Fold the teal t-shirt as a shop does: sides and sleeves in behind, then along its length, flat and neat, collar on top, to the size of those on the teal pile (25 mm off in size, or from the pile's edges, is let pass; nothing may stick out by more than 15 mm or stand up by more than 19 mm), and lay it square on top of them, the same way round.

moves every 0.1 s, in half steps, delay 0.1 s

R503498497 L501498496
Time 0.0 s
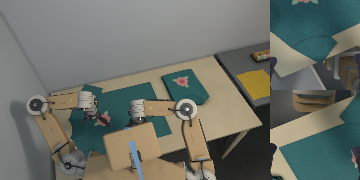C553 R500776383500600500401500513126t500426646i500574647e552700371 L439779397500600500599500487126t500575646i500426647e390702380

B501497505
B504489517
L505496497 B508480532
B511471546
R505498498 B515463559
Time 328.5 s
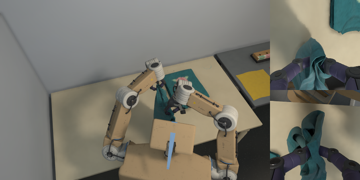C553 R547765407484599497406484471002t500490643i500509644e595707363 L532767453520598509594479528001t500510644i500493643e487714398

R518494506505490497500 L502494500501492496500
R520494506507490494500 L502494500499492496500
R520492506507490494500 L502494500499492494500
R520492506507488494500 L502494500499490494500
R520494508509488494500t500523487 L502494500499490494500
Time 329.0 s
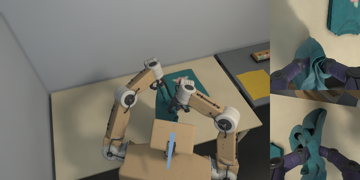C553 R552764410488599502409490461002t500490643i500509644e595705360 L532766454523597510590475536001t500510644i500493643e485714399

R522494508509488494500 L502494500499490494500
R523492509509486494500 L500494498498488492500
R521492510509484494500 L499494496500488492500e473498508
R520494508510484492500 L499494496500486492500
R520494508512484491500 L499494496500486492500
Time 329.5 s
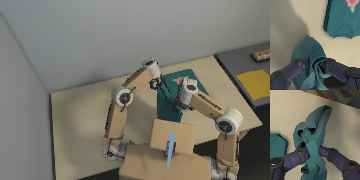C553 R557763413493599509414499448002t500490643i500509644e596703357 L533765454528595513584469545001t500510644i500493643e479714401

R521494510512484491500 L499494496500486492500e468498505
R521494510510484492500 L497494495500486492500
R521494510510482492500 L497494495500486492500
R521494510512482491500e504500499 L497494495500486490500
R521494510514482491500i500466478e509500502 L499494494502486489500
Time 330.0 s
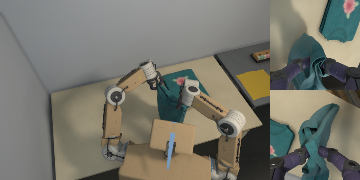C553 R563762417499598519424511436002t500490643i500508644e598702355 L532764454534592517574463556001t500510644i500493643e470714402

R521494510514482491500e515500503 L499494494502484489500
R519494510514482491500e517500504 L498494492502484491500
R519494512512482491500e520502506 L498496492502486491500
R519494512515482493500 L498496492502486491500
R519494512515482493500 L498494492502484489500
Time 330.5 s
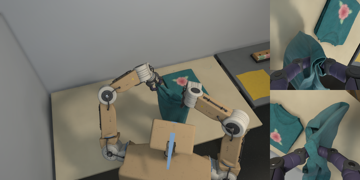C553 R568761422502595531437526426002t500490644i500508644e603702355 L532763453539589524562455565001t500510644i500493643e461715404

R519494510515482493500 L500492490502484491500
R517494511515482493500e528504506 L500494490504486491500
R517494511515482495500 L502494489504486491500
R517496511513482495500 L500494490504486491500
R515496511515484495500e529504504 L502494489505486493500
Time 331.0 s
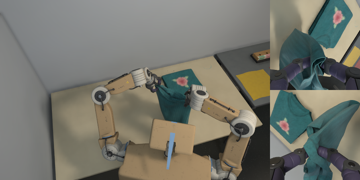C553 R573760426501590544452539421002t500490644i500508644e611702354 L532762451543584533548448571001t500510644i500493643e454717404

R513494512515484495500e531508510 L500496490505486493500
R514494509513484495500e530508506 L502494489505486493500
R514496509513484495500 L502494489505486493500
R512496510514484497500e530510506 L502494489505488493500
R510496510512486497500e534514513 L502496489505488493500
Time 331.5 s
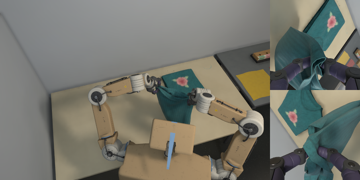C553 R576760430497583555466551421001t500490644i500508644e620704355 L532761449543580542535442574001t500510644i500493643e451717404

R510496510512486497500e531514510 L502496489505488495500
R510496508512488497500 L502494489505490495500
R510496506512488499500 L502494489505490495500
R508496507512488499500 L502496489505490497500
R506496507510490498500i500467478 L502498491503492497500
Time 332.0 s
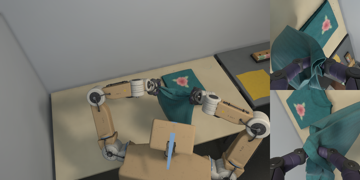C553 R578759433491577563476560424001t500489644i500508644e628707355 L533760447542575550524437574001t500510644i500493643e451716402

R507496505508492498500 L503496493503492497500
R505496505508492498500 L501496494503492497500
R505496503508492498500 L500496492503494497500
R503496503506492499500 L500496492503494497500
R502498502506492499500 L501496494502494498500
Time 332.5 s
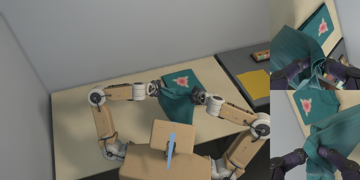C553 R580759435488573567483565426001t500489644i500508644e632708355 L533760446541573555517434573001t500510644i500493643e452715402

R502496502 L501498496502496498500
R502496502504496501500 L501496496
L499496496502498500500
hold
L499498496
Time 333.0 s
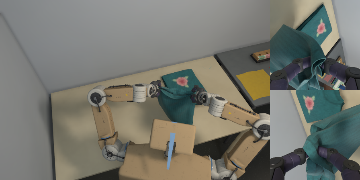C553 R580759436486571569485567427001t500489644i500508644e634709355 L533760446540571557515433573001t500510644i500493643e452715401

hold
hold
hold
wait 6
B501496502
B504489507
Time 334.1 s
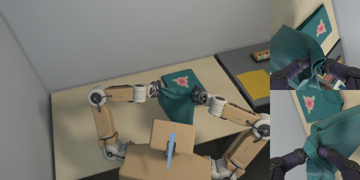C553 R580759436486571569485567427001t500489644i500508644e634709355 L533760446540571557515433573001t500510644i500493643e453715401

B508481513
R508498498500500500500 B511473519
B514465524
B517457529
R501498496 B520451534
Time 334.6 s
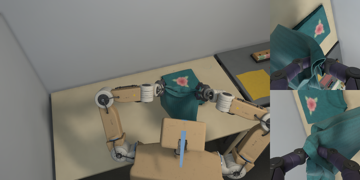C553 R590759443481571567491567426001t500489644i500508644e650709366 L542760449536571560509433574001t500510644i500493643e466715398

B522447537
B524442540
B525439542
B527435545
B527436544
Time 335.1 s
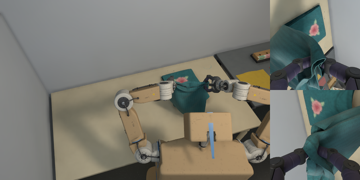C553 R606759458470571564502567426001t500489644i500508644e677709392 L558760457526571565497433574001t500510644i500493643e490715394

B527437543
B527437544
B525440542
B524443539
B522448535
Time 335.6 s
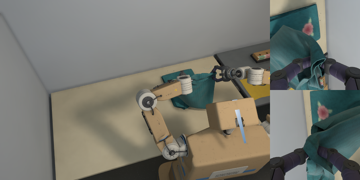C553 R620759476460571558514567427001t500489644i500508644e700709422 L573760467515571568486433573001t500510644i500493643e515715395

B519455531
B515462527
B513468522
B509476516
B506485510
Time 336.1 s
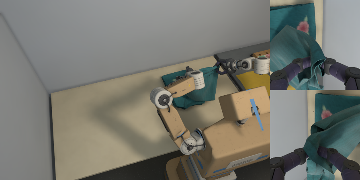C553 R627759488455571554521567429001t500490644i500508644e712709441 L581760475509571569479433571001t500510644i500493643e530715397

B503494505
hold
hold
hold
hold
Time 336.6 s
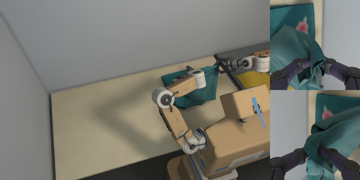C553 R627759489455571554521567429001t500490644i500508644e713709443 L581760475508571570478433571001t500510644i500493643e531714397

hold
hold
hold
hold
hold
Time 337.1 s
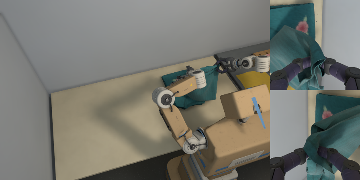C553 R627759489455571554521567429001t500490644i500508644e713709443 L581760475508571570478433571001t500510644i500493643e531715397

hold
hold
hold
hold
hold
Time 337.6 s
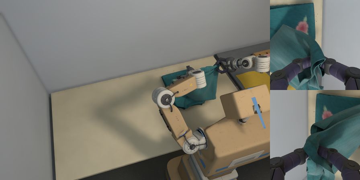C553 R627759489455571554521567429001t500490644i500508644e713709443 L581760475508571570478433571001t500510644i500493643e531715397

hold
hold
hold
hold
hold
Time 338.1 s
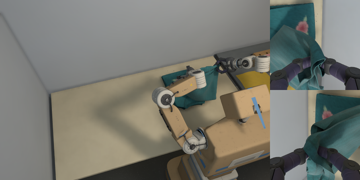C553 R627759489455571554521567429001t500490644i500508644e713709443 L581760475508571570478433571001t500510644i500493643e531715397

hold
hold
hold
hold
hold
